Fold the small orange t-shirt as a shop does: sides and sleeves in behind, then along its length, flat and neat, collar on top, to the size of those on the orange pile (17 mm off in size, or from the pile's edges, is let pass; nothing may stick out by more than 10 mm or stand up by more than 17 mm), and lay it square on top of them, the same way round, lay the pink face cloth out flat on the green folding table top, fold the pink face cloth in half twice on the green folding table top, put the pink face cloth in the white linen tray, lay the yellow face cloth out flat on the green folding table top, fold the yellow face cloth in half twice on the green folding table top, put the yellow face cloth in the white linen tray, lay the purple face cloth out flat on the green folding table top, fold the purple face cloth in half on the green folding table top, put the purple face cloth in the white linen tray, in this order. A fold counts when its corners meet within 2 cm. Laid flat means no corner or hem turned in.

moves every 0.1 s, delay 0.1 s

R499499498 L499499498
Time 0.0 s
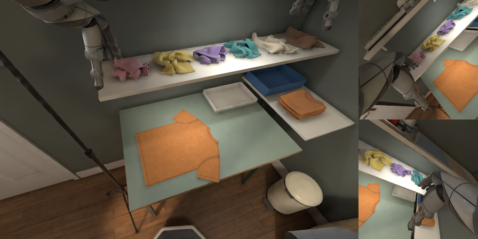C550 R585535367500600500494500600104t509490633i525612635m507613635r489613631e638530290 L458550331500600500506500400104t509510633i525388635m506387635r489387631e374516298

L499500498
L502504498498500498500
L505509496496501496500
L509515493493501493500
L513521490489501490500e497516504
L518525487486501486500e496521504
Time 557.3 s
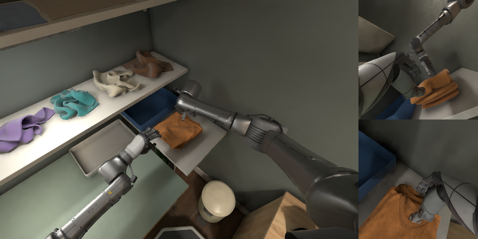C550 R511667399470594482560533573070t512508634i524592636m507596636r489592631e569604321 L471659351551560562462580454041t514478634i525420635m507420636r488419631e396638233

R505489503501497499500t502510500i500495500r500495500 L501500500t498511500i500489500m500490500r500489500
R505492502502494498500t500503500i500495500r500495500e507493503 L501500501501501499500t498511500i500489500m500489500r500489500
R506493501504491498500t500502500i500496500e509494503 L502501501502501499500t498511500i500489500m500489500r500489500
R507493501505488497500i500498500m500499500r500501500e510495501 L502502500502500499500i500492500m500492500r500492500
R506494501505486496500t500506499i500497499m500497499r500502500e510495500 L502502500502499498500
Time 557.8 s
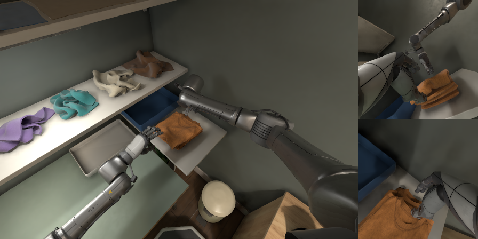C550 R514661401475595483555529579054t513519634i524581636m507596636r489581631e573601322 L471660352552559562462581455077t511495634i525402636m507403636r488402631e397638233

R506495500505485496500t500501500i500499500m500497500r500499500 L502502501502500498500
R506495500506484496500t500501500m500495500 L502503502503500498500
R507497501506484496500i500501500m500492500 L502503502503500498500
R506497502505484497500m500490500 L502503502502500498500
R505497502505485497500i500499500m500501500 L502502501502500499500
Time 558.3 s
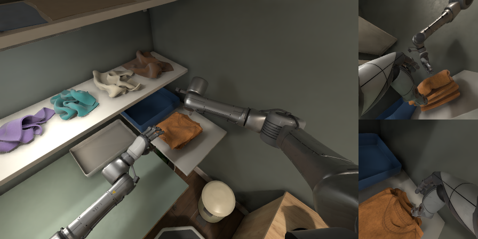C550 R517659402486598487534517593048t514521634i524580636m506591635r489581631e580599321 L472661353554554565465584458085t510499634i525398636m507399636r488398631e400640234

R504498502504486497500t500507499i500496500m500501500 L502502501502500499500
R505499502504487497500t500499500i501500500m500498500 L501502501502500498500
R504500503504486497500t500498500i500502500m500495500 L501502501
R505501504504485497500m500495500 L501502500501500499500
R505500505504484497500i500501500m500496500e508492502 L501501500502500498500
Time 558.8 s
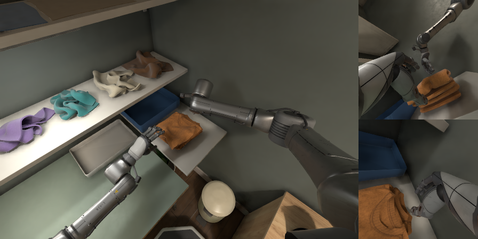C550 R520659404497600493505507600043t514522634i525579635m506584635r489581631e586597321 L473663354556550566468587462085t510499634i525398636m507399636r488398631e402641235

R505501504504484497500e508491502 L501501500502500498500
R506501505504483497500 L501502501502501499500
R505503504504483497500 L501501501502501499500
R505503504504484497500 L500501500502500498500
R505503504503485498500 L501501500502500498500
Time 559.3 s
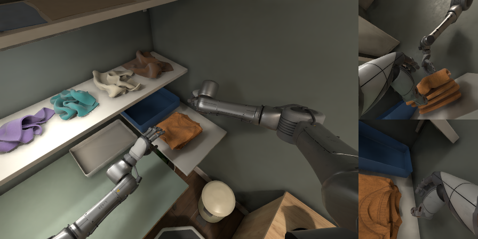C550 R523660408504600501473500596043t514521634i525580635m506580635r489581631e590593321 L473664355558546568470589465085t510499634i525398636m507399636r488398631e403641237

R505503504503486498500 L501501500
R504504503503488498500 L501502501501501500500
R503505502502490498500 L501501501501501499500
R502506501501492499500 L501501501501500499500
R502506501501494499500 L502502501
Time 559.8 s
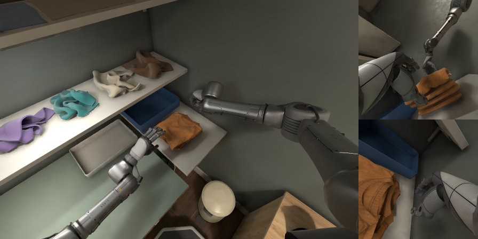C550 R525663411508599507450498586043t514521634i525580635m506580635r489581631e592591322 L474665356559543568472590468085t510499634i525398636m507399636r488398631e404641239

R502507500 L503501502
R500510498 L504501502
R500516498 L504501503
R500520499 L504501504
R499523499 L505501505
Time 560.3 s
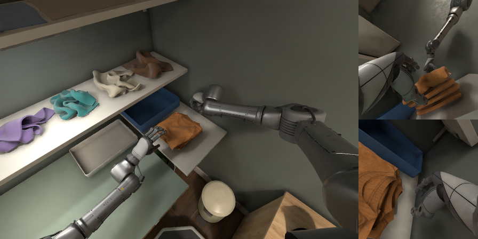C550 R526669411509599508445498584043t514521634i525580635m506580635r489581631e590593321 L475666357559542569472591468085t510499634i525398636m507399636r488398631e406642241

R500526499 L506501505
R500526498 L506501504
R500523498 L505501504
R500518498 L504500503
R500512498 L503500502
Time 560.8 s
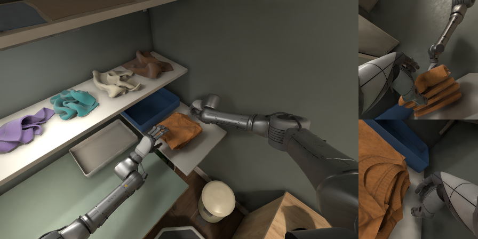C550 R526682411509599508445498584043t514521634i525580635m506580635r489581631e583601319 L478667360559542569472591468085t510499634i525398636m507399636r488398631e409643244

R500505499
R500501499
L500499499
hold
hold
R499499497 L501500500
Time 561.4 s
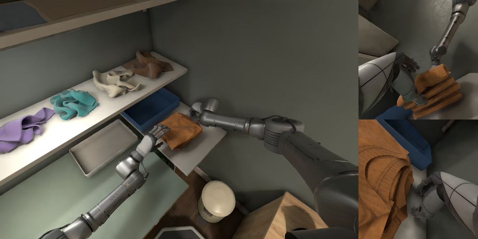C550 R526687411509599509445497584043t514521634i525580635m506580635r489581631e581603319 L479668361559542569472591468085t510499634i525398636m507399636r488398631e409643245

R497499496 L503500501
R497499495e499498502 L503499502
R497499495 L503498502
R497498496
R497498495
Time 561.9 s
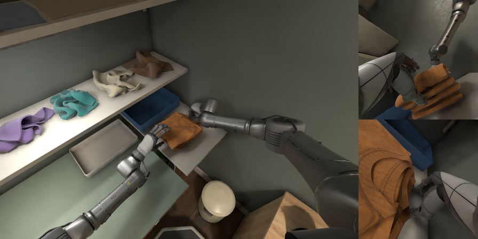C550 R524687410509599509445497584043t514521634i525580635m506580635r489581631e582602319 L480668363559542569472591468085t510500634i525398636m507399636r488398631e410643246

R497499495 L500499499
R497499495
R496499495
R497499495
R497499495t500500501 Lt500500499
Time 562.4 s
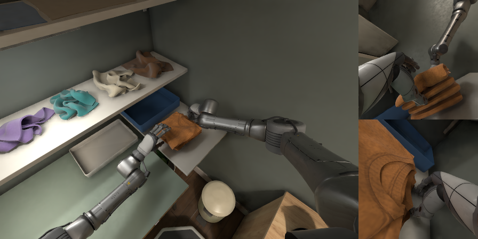C550 R523687408509599509445497584043t514521634i525580635m506580635r489581631e582603318 L480668363559542569472591468085t510500634i525398636m507399636r488398631e410643246

R497499496
R497499496
R497499495t500501500
R496499495
R496499495 Lt500498501
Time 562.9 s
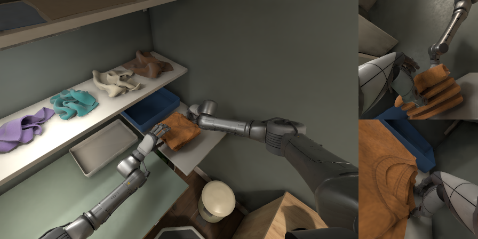C550 R521687406509599509445498584043t514521635i525581635m506580635r489581631e583604317 L480668363559543569472590468086t510501633i525398636m507399636r488398631e410643246

hold
Rt500501499
Lt501496501
hold
Lt501496501
Rt500498500i500501501m500501500r500502500 Lt500498501i500501500m500501500r500501500
R500494500t499494500i500505501m500505500r500505500 L498498496t500499500i500504500m500504500r500505500
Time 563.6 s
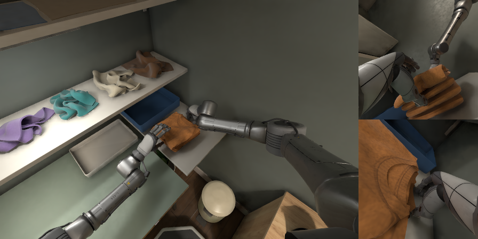C550 R521687406508599508445498584042t514522634i525580635m506580635r489581631e583604317 L480668363559543568472590468087t510501634i525398636m507399636r488398631e410643246

R502488502t498489500i500509500m500508500r500508500 L493497492t500501500i500507500m500507500r500508500
R503481503t498487500i500511499m500510500r500510500 L490496488i500510500m500510500r500510500
R503476501t498489500i500510499m500511500r500511500 L488495486500500500500i500510500m500511500r500510500
R501472499i500507500m500508500r500508500 L489492488498500502500i500511500m500511500r500510500
R501470499 L491490489496499503500i500510500m500505500r500506500
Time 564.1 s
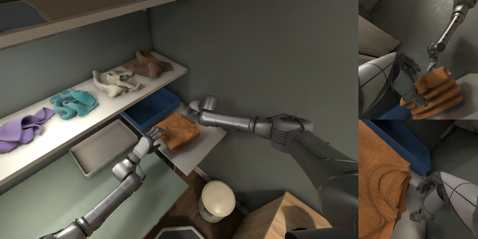C550 R521680407508599509445497584068t512508634i525593635m507592636r489593631e586601318 L476666358559543569472590468077t510502634i525409636m507410636r488409631e407642241

R500472499 L493489491496499504500i500505500m500505500r500505500
R499475499 L493489492496499504500t500499500i500501500m500501500r500504500
R499480498 L494490493496499503500t500494500i500502499m500503499
R499484497499501500500e503490504 L495492493496499503500t500499500i500502500m500503500
R498488496499504501500e501493503 L495494494496500503500t500497500r500501500
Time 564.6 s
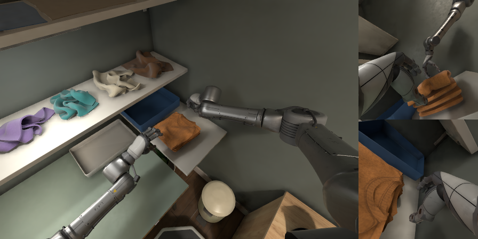C550 R521665407509599509446497584075t511505634i525596636m507596635r489597631e592594320 L472661354554553565466585459064t510499634i525419635m507418635r488418631e400640235

R497489495499506501500 L495494494497500503500t501495500m500501500
R495490494498509502500 L496494495497499503500t501491500
R494491493497512502500 L496495495497499503500t502490500
R493492491496513502500 L496495495497500502500t502490500
R492492490496515503500 L496495495497500502500t502490500
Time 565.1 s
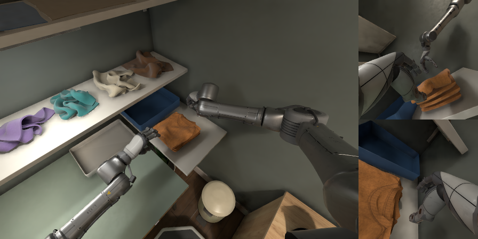C550 R519660404506600504460499592075t511505634i525596636m507596635r489597631e592593321 L469659351550560562462580453053t512489634i525420636m507420635r488419631e396638232

R492493490496516503500 L496496495497499503500t501494500
R491493490495517503500 L497495496497499503500t501494500
R491494490495517503500 L498496496497500502500i500502500m500501500
R491495489495517503500 L498496496497500502500t500499500i500500499m499500500
R491496489496516503500 L497496497497499502500t500499500i500499500m499500500
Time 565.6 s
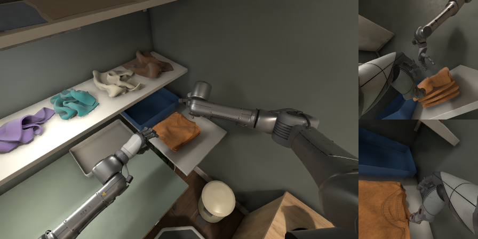C550 R514657398499600494491506599075t511505634i525596636m507596635r489597631e587597320 L467657349547566558459575448043t514479634i525421636m507420635r488419631e392636231

R491497489496515503500e487503503 L498496497497499502500i500499500m500499500
R492498489496515502500 L498496497497499503500m501500500
R492498490496514502500 L499496497497499503500
R492500490496512503500 L499496497497500502500
R492501490496512503500 L499496498497500502500
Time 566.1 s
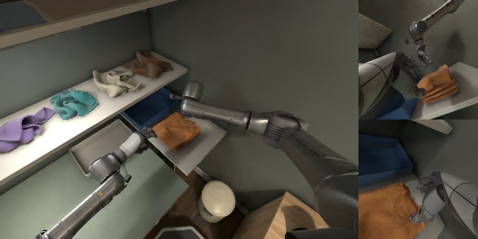C550 R509656393491599487519514597075t511505634i525596636m507596635r489597631e582600320 L466656348543572555456570443043t514479634i525420635m507420635r488419631e390635231

R492502490496512503500 L498497498497499503500
R492503491496513502500 L498496498497499503500
R491503491496513502500 L499496498497499503500
R491504490496513503500 L499497499497499502500
R491506489496513503500 L499496499497500502500
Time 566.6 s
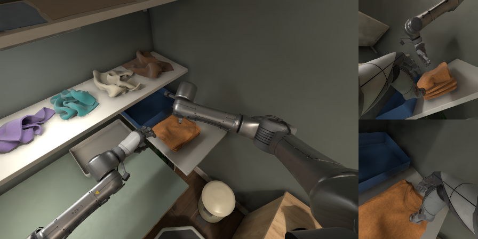C550 R503658388481597483541523588075t511505634i525596636m507596635r489597631e575604319 L464655347538577551454564438043t514479634i525420635m507420635r488419631e387633233

R491506490496513503500 L499496499497500503500
R491506491497511503500e487505499 L500497499497499503500
R492506492497510502500 L500498499498499502500
R495504493498509502500 L500498499498499501500
R496503494498506502500 L500498499
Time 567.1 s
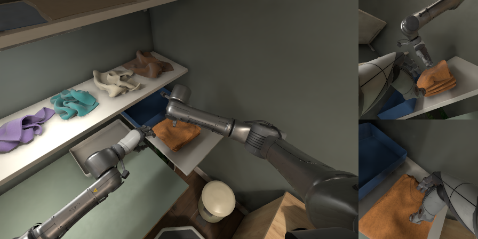C550 R498661383472594482558531575075t511505634i525596636m507596635r489597631e569608317 L464654347534581548452559435043t514479634i525420635m507420635r488419631e385632235

R498502496499503501500 L501498500499500501500
hold
L501499499
hold
hold
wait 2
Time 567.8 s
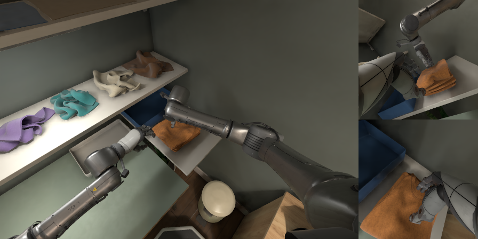C550 R497662382470594482560533573075t511505634i525596636m507596635r489597631e567610317 L463653347534582546452557434043t514479634i525420635m507420635r488419631e384631236

R502499500
hold
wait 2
R501502499
R501506499
R501507500
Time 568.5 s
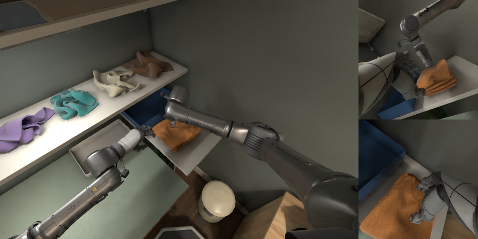C550 R497663383470594482560533573075t511505634i525596636m507596635r489597631e567610317 L463653347534582546452557434043t514479634i525420635m507420635r488419631e384631236

R501507500
R501507500
R501506500
R500503499
hold
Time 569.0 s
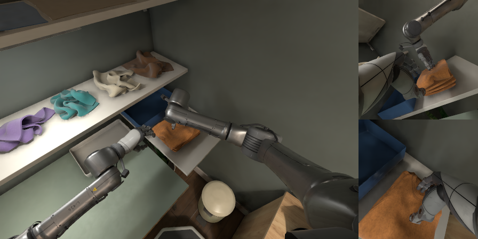C550 R498667383470594482560533573075t511505634i525596636m507596635r489597631e566611316 L463653347534582546452557434043t514479634i525420635m507420635r488419631e384631236

Rm500501500
hold
R501500499
R502500500
R503500501
R503499502
R504499502i500502499
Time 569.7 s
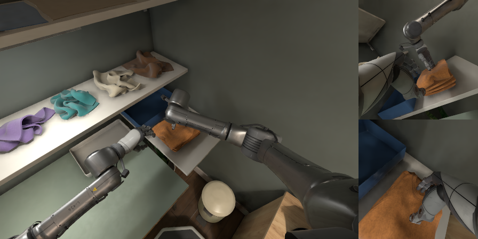C550 R498667384470594482560533573074t511505634i525596636m506596635r489597631e566611316 L463653347534582546452557434043t514479634i525420635m507420635r488419631e384631236

R504500502m500502500
R504500502
R504499502
R504499502m500503500
R503500502
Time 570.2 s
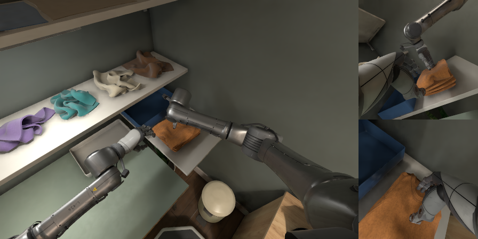C550 R499667385470594482560533573075t511505634i525596635m506596635r489597631e567611316 L463653347534582546452557434043t514479634i525420635m507420635r488419631e384631236

R503500502
Ri501502501
hold
hold
Rm500502501
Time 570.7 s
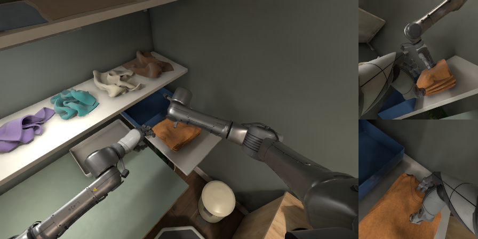C550 R500667386470594482560533573075t511505634i525596636m506597635r489597631e567610317 L463653347534582546452557434043t514479634i525420635m507420635r488419631e384631236

hold
L503502499500501500500
L506506497500502500500
L510510497500503500500
L513514497500504500500
Ri500503499 L514514498500504500500
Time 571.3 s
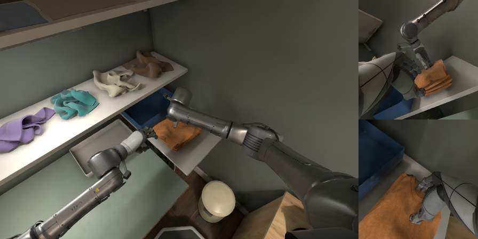C550 R500667386471594482560533573075t511505634i525596636m506596636r489597631e567610317 L467657347536582545450558435043t514479634i525420635m507420635r488419631e385631237

L514514499500503500500
L514513501500503500500
Rm500503500 L514513502
L514512503
L514511505
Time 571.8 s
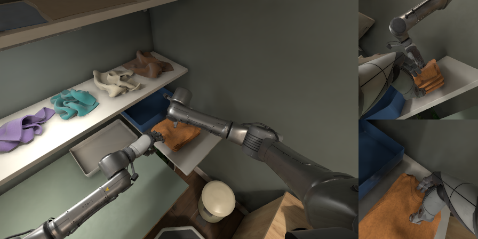C550 R500667386471594482560533573075t511505634i525597635m506596636r489597631e567610316 L474665347538582543447557438043t514479634i525420635m507420635r488419631e389634240

L511509505
Ri499501500 L508505504
L505502502
Rm501503500
hold
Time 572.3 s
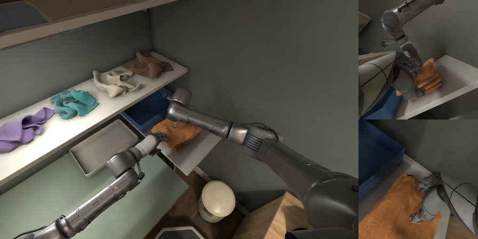C550 R500667386470594482560533573075t511505634i524597635m506596635r489597631e567610316 L478669349538582543447557438043t514479634i525420635m507420635r488419631e395637242

hold
R502500500i500501501m500502500 L502499500
R503500500 L503499502
R503500501 L504500503
R503500501i501501500 L504500503
R503500501 L504500502
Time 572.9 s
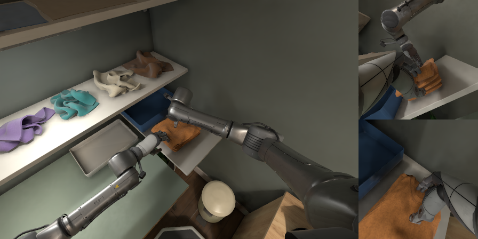C550 R501667387470594482560533573075t511505634i524595636m507597635r489597631e567610317 L479669351538582543447557438043t514479634i525420635m507420635r488419631e396637243

R503500501i501503499 L504500502
R503500501i500503499 L504500502
R503500501 L504500502
R503500501i500503499m499502500 L504500503
R504500501 L504499503
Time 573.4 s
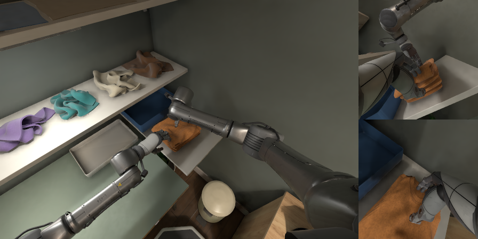C550 R501667388470594482560533573075t511505634i525596635m507597635r489597631e567610317 L481669352538582543447557438043t514479634i525420635m507420635r488419631e397638245

R504500501i500503500 L504499502
R503500501 L504500502
hold
Ri500501500
hold
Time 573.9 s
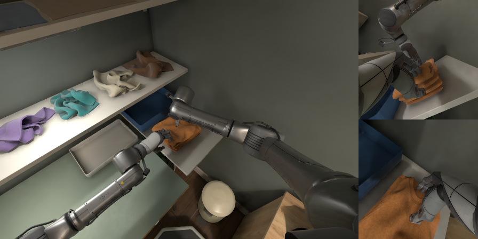C550 R502667389470594482560533573075t511505634i525597635m506596635r489597631e567610317 L482669354538582543447557438043t514479634i525420635m507420635r488419631e399638246

hold
R502500500 L501500500
R503500501i500501500m500503501 L503501501
R503500501 L503501502
R503500501i500501500 L503501502
R503500501m501503500 L503501502
R503500501m501504500 L503501501
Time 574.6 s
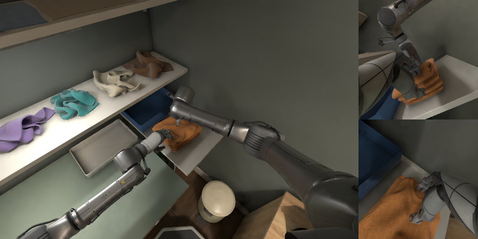C550 R503667389470594482560533573075t511505634i525597635m506596636r489597631e568609317 L483670355538582543447557438043t514479634i525420635m507420635r488419631e400638247

R503500501 L503501501
R503500501i500501500 L503501502
R503500501 L503501502
R503500501 L503501502
Rm499505500
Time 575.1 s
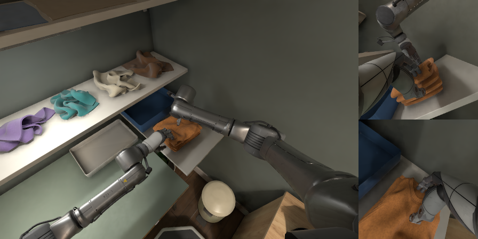C550 R504667390470594482560533573075t511505634i525597635m507596635r489597631e568609317 L484671356538582543447557438043t514479634i525420635m507420635r488419631e401639248

hold
hold
L501500499497500502500
Ri500500501 L502500499493501503500
L502500499492501503500
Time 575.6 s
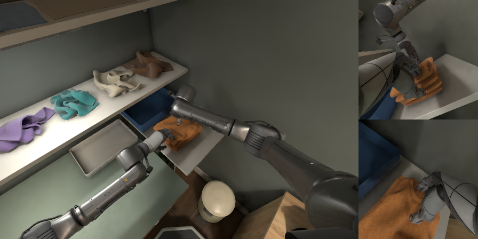C550 R505667391471594482560533573076t511505634i525597635m506597635r489597631e568609317 L485672356536584541446554436043t514479634i525420635m507420635r488419631e401639250

L501501499491500503500
Ri500500499 L501501498491500504500
L501499498492500504500
R500500499
hold
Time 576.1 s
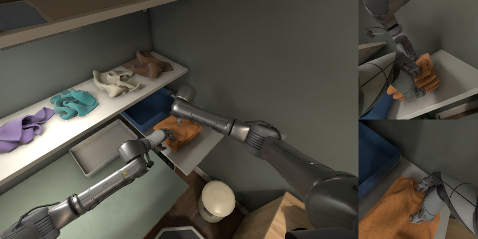C550 R505667391471594482560533573075t511505634i525596635m506597635r489597631e568609317 L485672355531591527443541429043t514479634i525420635m507420635r488419631e397635258

L501500499
hold
Rm500503501
hold
R501497499i501500500
R501492499e501494504
R501486498e503493505
R500482497i499500500m500499499
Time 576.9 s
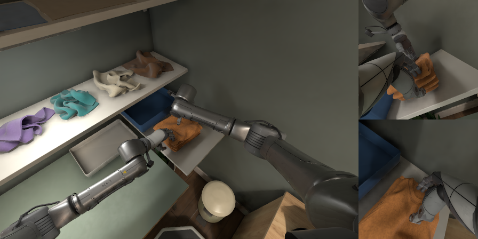C550 R505666391470594482561533573076t511505634i525596635m506599636r489597631e569608318 L485673355531591527443541429043t514479634i525420635m507420635r488419631e397634258

R501483495i499500500m500497499
R502487494
R505492491501500501500
R507494487503500501500
R510495483504500502500
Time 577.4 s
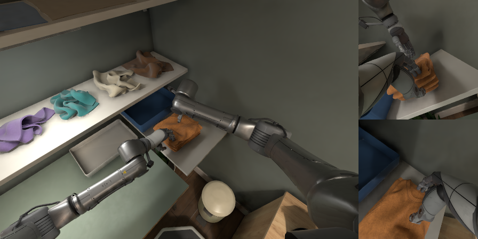C550 R506659388470594483560533573075t511505634i525597635m506597635r489597631e573607318 L485673355531591527443541429043t514479634i525420635m507420635r488419631e397634258

R512496479505500503500
R512498480505501502500
R509499484504501502500
R506500490e510501495 Li501500501
hold
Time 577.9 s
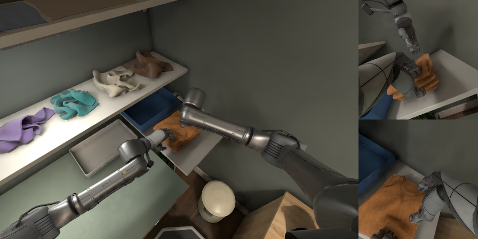C550 R511657379466594492560528575075t511505634i525597635m506597635r489597631e583613310 L485673355531591527443541429043t514479634i525420635m507420635r488419631e396634258

hold
Li500501500
hold
R500501499 Li499500499
R500506499
